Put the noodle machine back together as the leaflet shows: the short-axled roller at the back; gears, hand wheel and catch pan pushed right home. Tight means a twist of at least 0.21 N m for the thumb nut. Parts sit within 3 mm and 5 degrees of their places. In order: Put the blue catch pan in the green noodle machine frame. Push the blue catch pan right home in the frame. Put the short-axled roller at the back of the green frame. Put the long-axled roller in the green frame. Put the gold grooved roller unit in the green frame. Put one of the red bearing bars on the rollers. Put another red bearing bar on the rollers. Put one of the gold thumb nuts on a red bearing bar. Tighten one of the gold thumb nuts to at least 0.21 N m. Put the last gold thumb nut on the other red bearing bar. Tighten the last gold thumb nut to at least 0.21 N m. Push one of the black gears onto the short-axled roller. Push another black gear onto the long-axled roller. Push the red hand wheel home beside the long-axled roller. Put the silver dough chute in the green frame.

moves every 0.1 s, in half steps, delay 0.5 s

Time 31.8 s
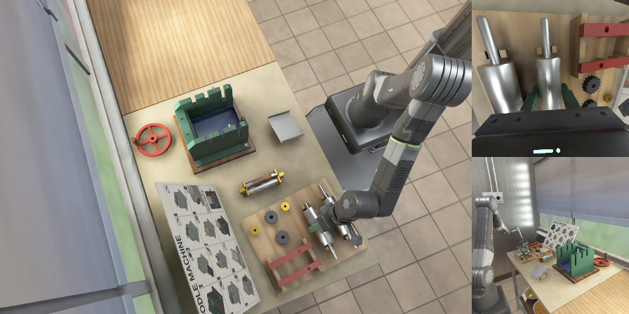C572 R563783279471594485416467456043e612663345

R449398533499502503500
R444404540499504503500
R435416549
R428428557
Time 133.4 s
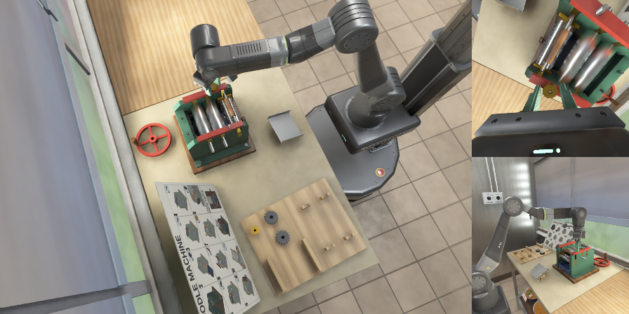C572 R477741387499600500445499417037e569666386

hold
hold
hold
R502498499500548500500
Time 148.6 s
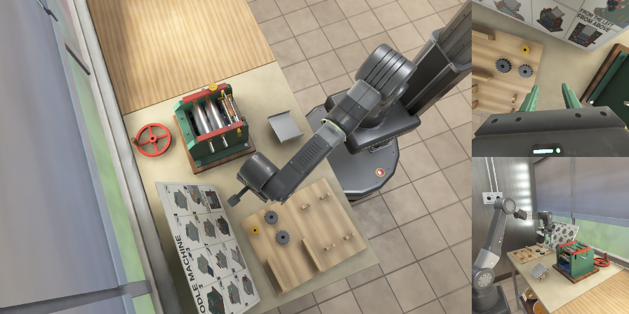C572 R511754303499600500425500566046e584667353

R496544446500468500500
R498546459498474501500
R498540479498484501500
R500526496
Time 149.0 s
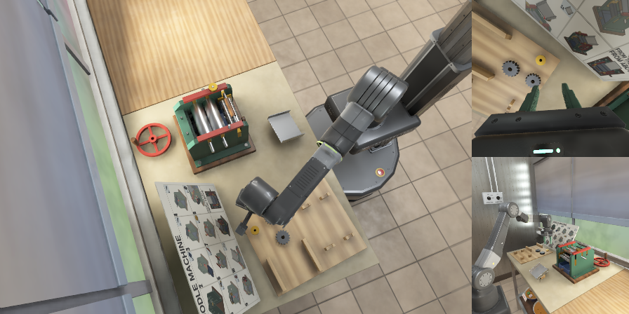C572 R511763287499600500408499538046e581674344

R501514502
hold
hold
hold
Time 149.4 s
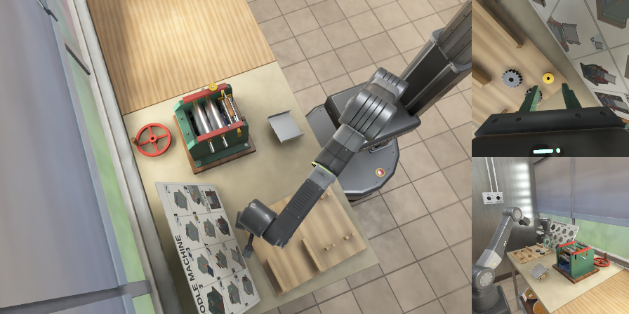C572 R510772277500600500402500518046e577683335

hold
hold
R500496504
hold
R499498503
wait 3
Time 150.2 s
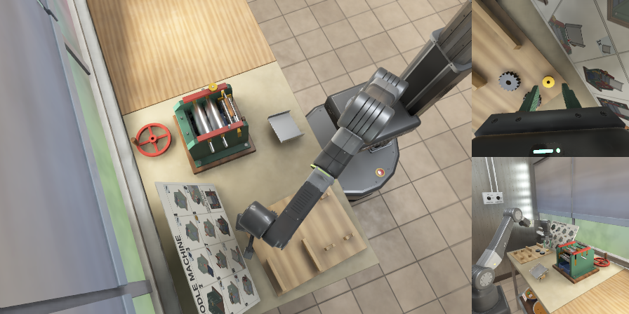C572 R510776276499600500401499516046e576684333

hold
hold
R506518499
R510536497500498500500
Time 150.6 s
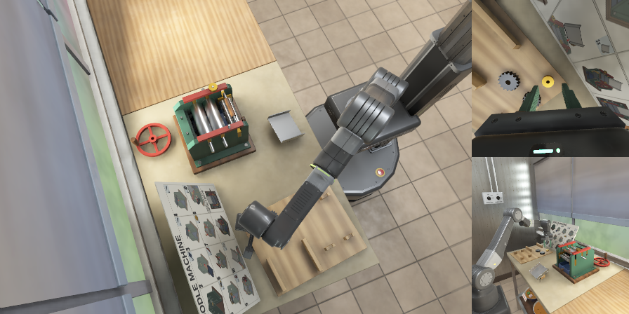C572 R510776277499600500401499516046e576684333

R508540498
R503532501
R501524502499500498500
R501518502
R501508502500500500500
hold
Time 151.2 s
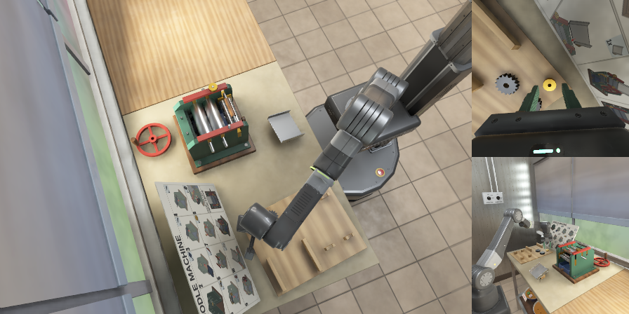C572 R511780276499600500401499515046e576685332

hold
R501498502500500500460
R501498502500500500460
R501498502500500500460
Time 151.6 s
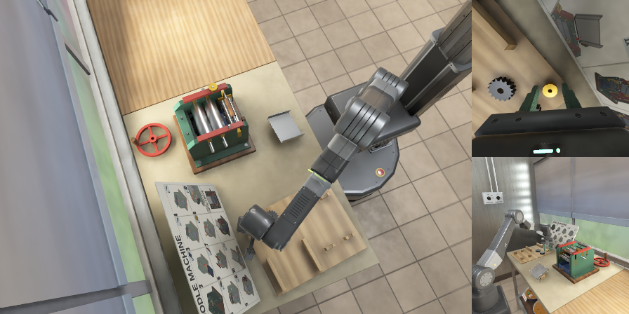C572 R511786276500600500401500515046e575687331

hold
R501498502500500500460
hold
hold
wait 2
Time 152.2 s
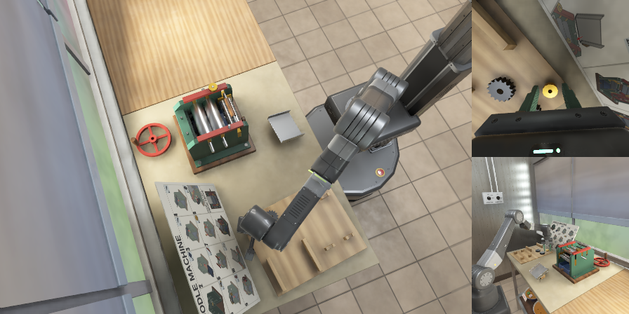C572 R511786276500600500401500515040e575688330

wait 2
R501468506498496501500
R499440512498492501500
R494434525500480500500
R491446537500468500500
R490454545500462500500
R490456545500462500500
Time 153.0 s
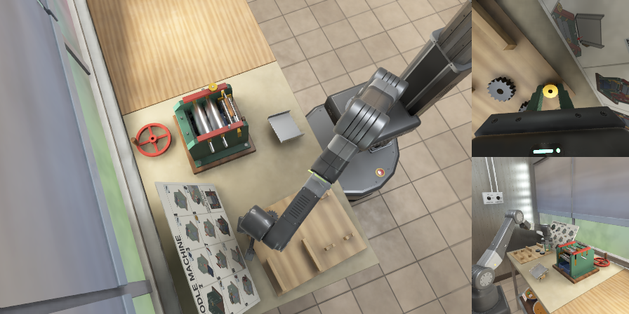C572 R511786276500600500401500515029e575688330

R490458547500462500500
R489458552500462500500
R489456554501462502500
R486458558501464502500
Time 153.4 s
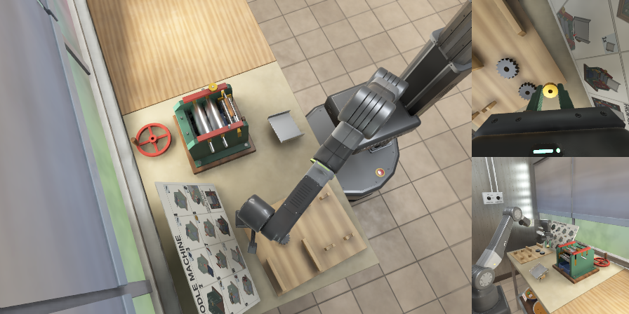C572 R510775280500600500400500500029e577682336

R486458562500462500500
R485458565500462500500
R486460562500464500500
R488462557502468499500
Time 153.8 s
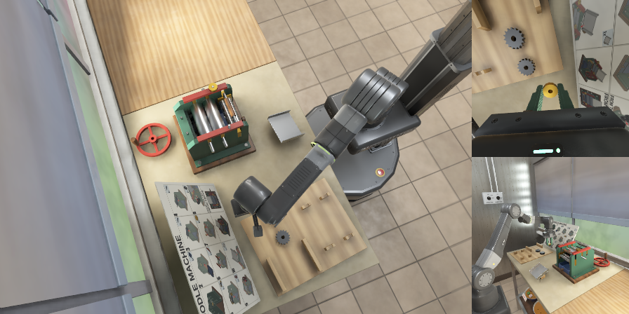C572 R507764292500600499405500468029e578676343

R490470545502476499500
R492476535501482502500
R490474543501478502500
R487466555500470500500
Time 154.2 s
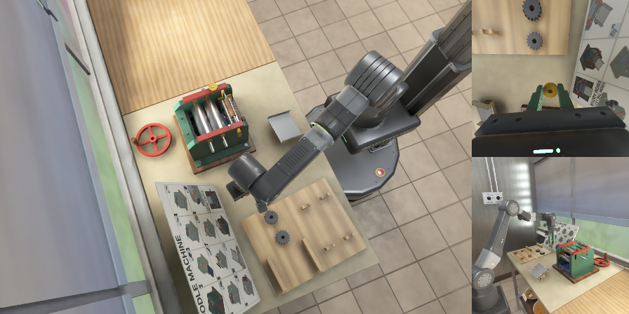C572 R504757303500600499416499446029e579671351

R486460567500464500500
R484458572500462500500
R483456575500464500500
R482458578500464500500
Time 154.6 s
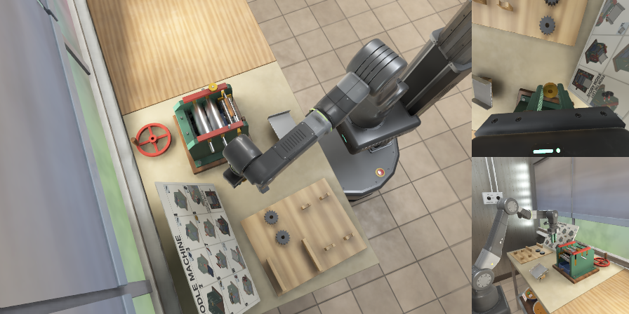C572 R502750313500600500428500431029e580668357

R480456583501462502500
R480458587501462502500
R481474580500468500500
R484490568502476499500
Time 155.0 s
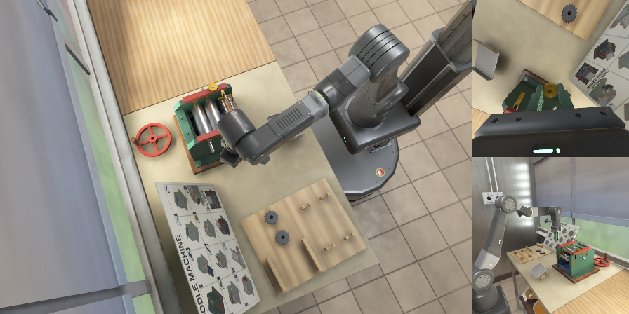C572 R498743326500600500448500415029e581665364

R491508540503486501500
R498516514
R503514501
hold
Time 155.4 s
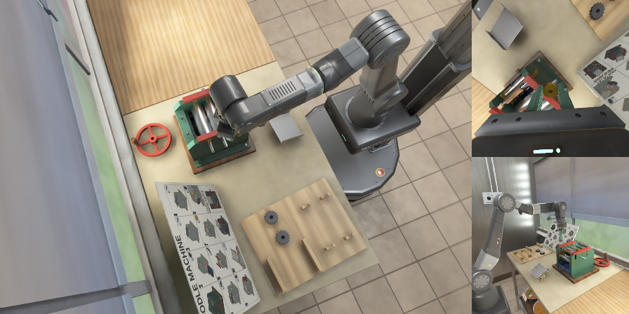C572 R493733346499600499476499403029e582662372

hold
hold
hold
hold
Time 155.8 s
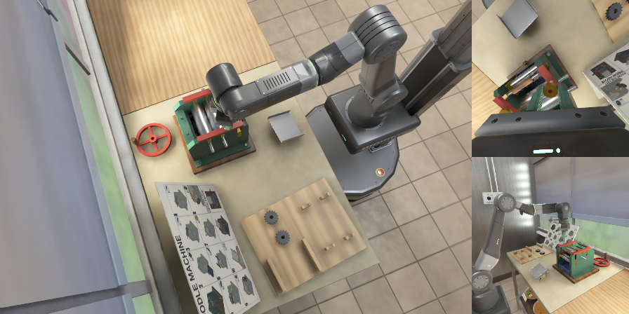C572 R491735353499600500485500401029e580662375

R502498499
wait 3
R503498501
hold
hold
R502500499
R502504499
R502508499
R502508499499500498500
R502508499
R503510501
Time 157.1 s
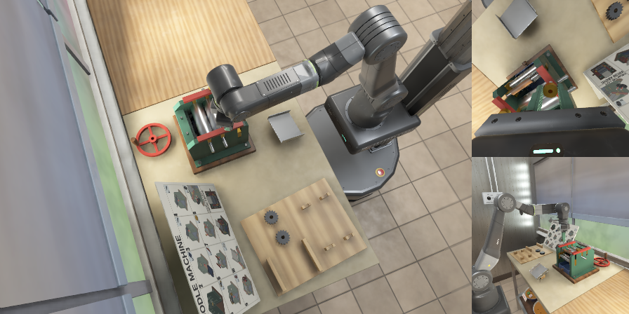C572 R491735353499600500485500401029e581662375

R503512501
R502512499
R500508500
R502508499
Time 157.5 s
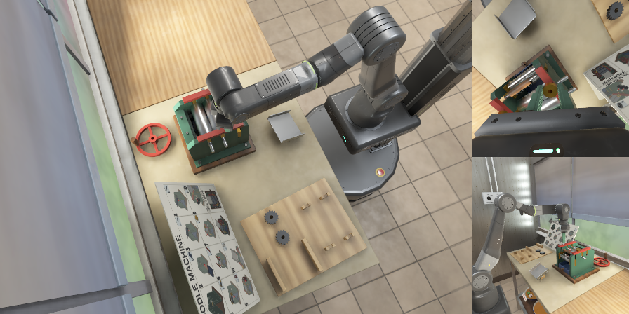C572 R491737352500600500485500401029e580662374

R502510499
R502498499
hold
hold
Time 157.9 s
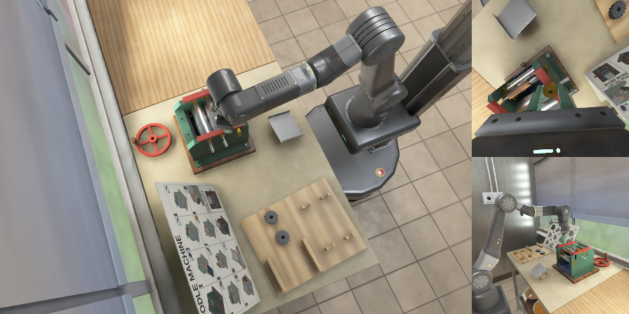C572 R491740353500600500485500401029e579663374

hold
hold
hold
R502498499500546500500
